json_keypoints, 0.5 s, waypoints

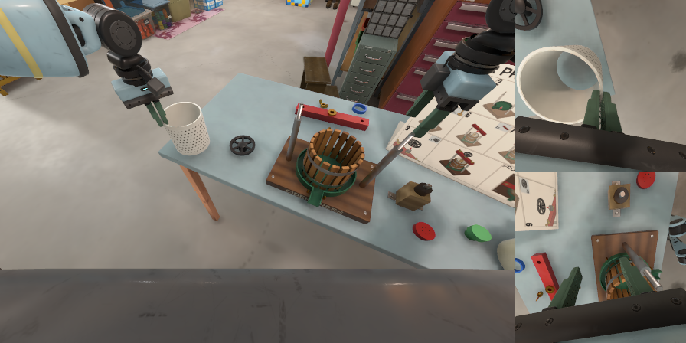R 523 -361 975, 0 0 -100, -96 29 0, 60. L 602 269 910, -1 1 -100, -57 82 1, 4. Base. Head 0 56. Camera 202 0 1249, 56 0 -83, 0 -100 0
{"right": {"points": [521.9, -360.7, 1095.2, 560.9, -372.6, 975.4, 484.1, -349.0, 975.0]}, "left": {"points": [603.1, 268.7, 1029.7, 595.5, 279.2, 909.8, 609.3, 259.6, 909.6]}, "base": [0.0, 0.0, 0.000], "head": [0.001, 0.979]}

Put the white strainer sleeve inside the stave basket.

{"right": {"points": [521.4, -360.6, 1117.0, 560.3, -372.5, 997.1, 483.5, -349.0, 996.8]}, "left": {"points": [603.3, 268.2, 1135.6, 596.4, 277.3, 1015.7, 608.2, 261.2, 1015.4]}, "base": [-0.2, -0.2, 0.000], "head": [-0.001, 0.979]}
